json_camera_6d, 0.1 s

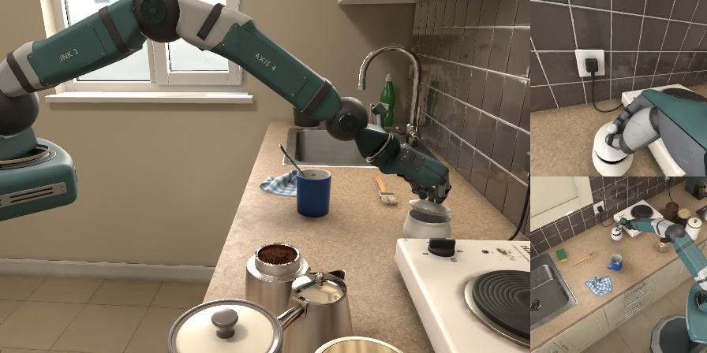R 318 38 806, 42 60 68, 74 22 -64, 7, tips 15 31 124, 16 61 126, 7 45 63. Camera 412, -1 -94 -33
{"arm": {"position": [0.318, 0.038, 0.806], "rotation": [0.534, -0.770, 0.350, 0.736, 0.220, -0.640], "gripper": 0.007, "thumb": [0.015, 0.031, 0.124], "index": [0.016, 0.061, 0.126], "middle": [0.007, 0.045, 0.063]}}

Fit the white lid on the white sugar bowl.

{"arm": {"position": [0.320, 0.046, 0.810], "rotation": [0.530, -0.777, 0.340, 0.733, 0.218, -0.644], "gripper": 0.000, "thumb": [0.016, 0.039, 0.122], "index": [0.017, 0.053, 0.124], "middle": [0.007, 0.045, 0.063]}}
